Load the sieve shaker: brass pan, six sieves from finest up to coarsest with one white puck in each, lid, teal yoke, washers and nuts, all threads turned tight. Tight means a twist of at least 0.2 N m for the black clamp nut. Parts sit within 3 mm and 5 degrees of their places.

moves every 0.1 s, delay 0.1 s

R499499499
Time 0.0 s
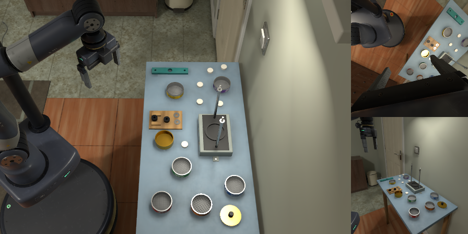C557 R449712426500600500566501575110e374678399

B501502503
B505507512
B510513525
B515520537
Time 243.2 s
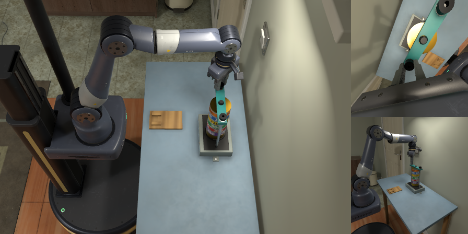C557 R545755448500600500415500447025e462686441

R499499499500555500500
R499499499500555500500
R499499499500554500500
R499499499500555500500
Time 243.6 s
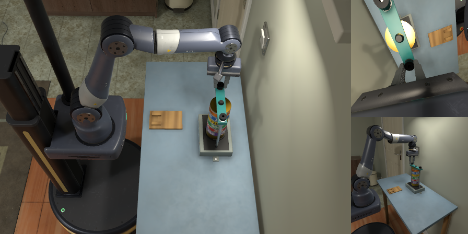C557 R545755448500600500404500527025e462686441

R499499499500555500500
R498499499500554500500
R498499499500554500500
R498499499500554500500
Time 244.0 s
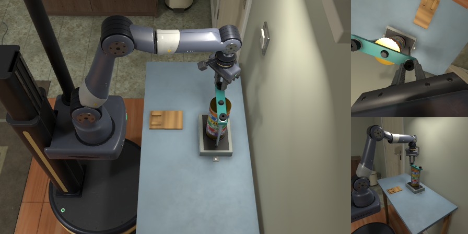C557 R546755448500600500456500590025e462686441

R498499499500554500500
R498499500500555500500
R498499500500554500500
R498499500500555500500
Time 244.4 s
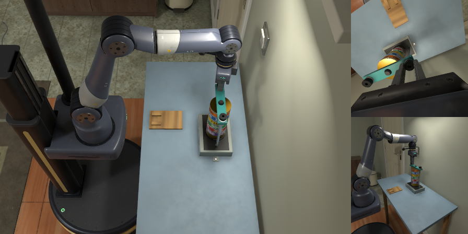C557 R546755448500600500537501593025e463686441

R498499500500554500500
R498499500501554500500
R498499500501554500500
R498499500500555500500
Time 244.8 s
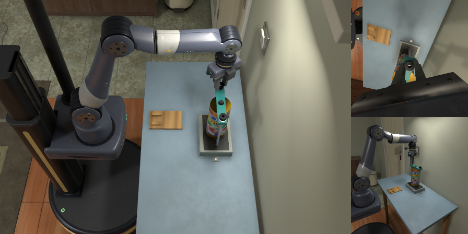C557 R545756448499600500593500536025e462686441

R499499500500556500500
R499499499500498500500
hold
hold
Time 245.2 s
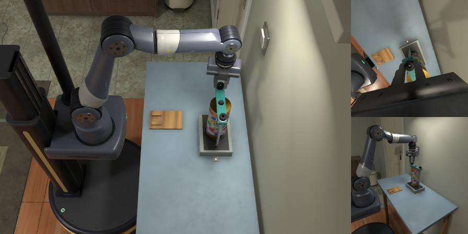C557 R545755448500600500600500506025e462686441

hold
hold
R499499499500521500500
R499499499500542500500
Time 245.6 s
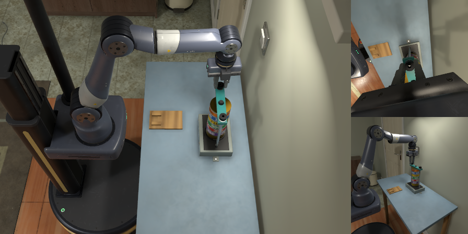C557 R545755448499600500600501494025e463686441

R499499499500549500500
R499499500500548500500
R499499500500531500500
hold
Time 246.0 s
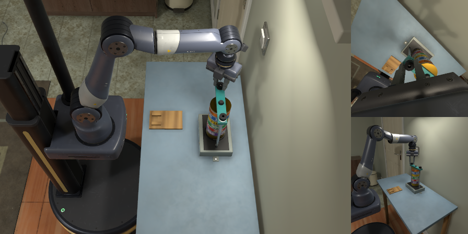C557 R545755448499600500578500438026e463686441

R499500499500502500500
hold
R499500499500501500515
hold
hold
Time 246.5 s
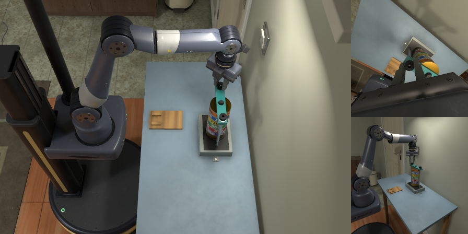C557 R545756448499600500577500436032e463686441

R499499500
R499498500
R499493500
R499486499
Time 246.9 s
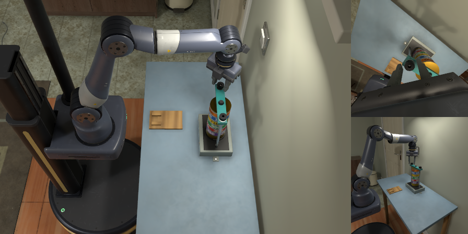C557 R545755448499600500577500436040e462686441

R497476499
R494469499
R484474500500500499500
R473482500
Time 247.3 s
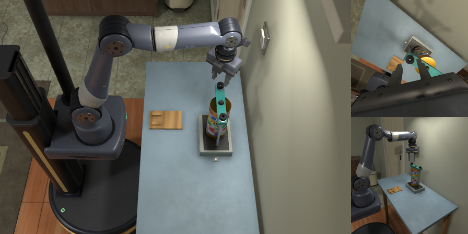C557 R543745448500600500577500436040e458684441

R466490500
R463496500
R462498500
R465497500
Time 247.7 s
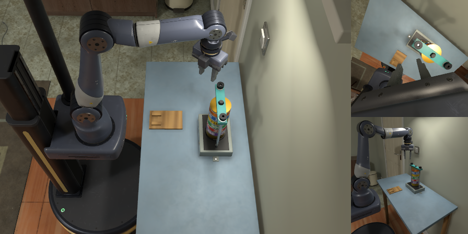C557 R528741448501600500577499436040e442679440

R473498500
R482499500
R491499499
hold
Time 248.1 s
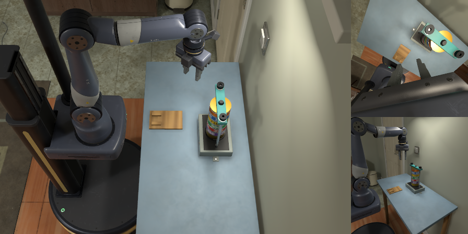C557 R518740448501600500577499436040e434678439

hold
hold
hold
hold
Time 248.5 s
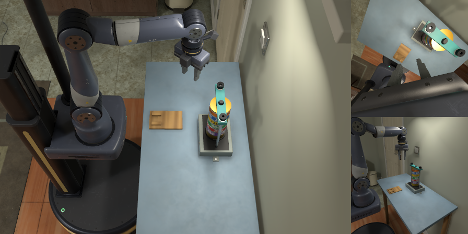C557 R518740448500600500577500436040e434678439

hold
hold
hold
hold
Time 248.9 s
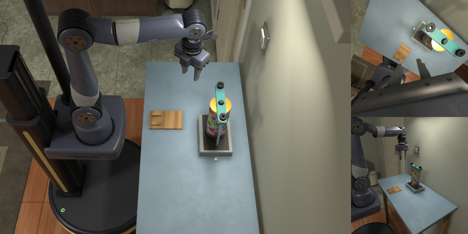C557 R518740448500600500577500436040e434678439

hold
hold
hold
hold
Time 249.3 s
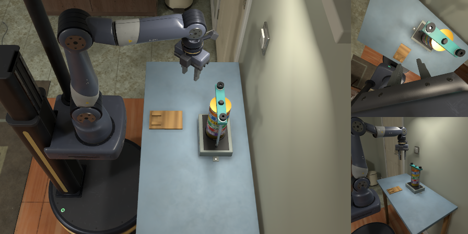C557 R518740448500600500577500436040e434678439

done
